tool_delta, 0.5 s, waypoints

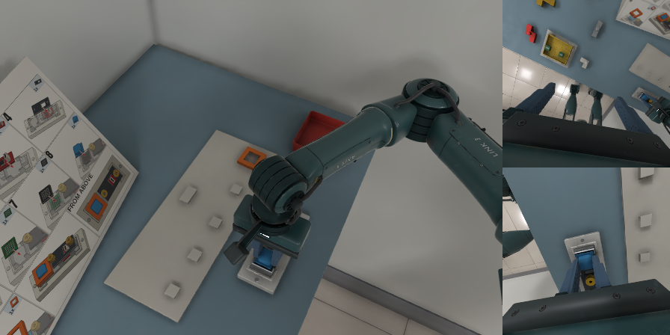R 53 689 332, 0 100 0, -89 0 45, 23. L -118 411 -1, 0 100 0, 22 0 98, 110. Base. Camera 739, 3 80 60, 100 -4 0

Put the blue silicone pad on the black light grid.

R499499506500500500495 L500500500
